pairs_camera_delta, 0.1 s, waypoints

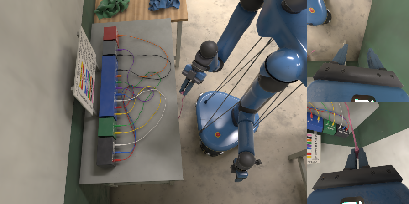R 142 -49 1136, -43 80 42, 77 57 -28, 11. L 453 395 1325, 7 56 83, 2 83 -56, 60. Base. Camera 2343, -6 -38 -92

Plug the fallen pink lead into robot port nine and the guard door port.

R: position x=-13 y=-10 z=-98 rotation rx=-4.1 ry=-3.2 rz=+1.0 grip=-11 | base forward=-1 left=+0 turn_left=+0.0
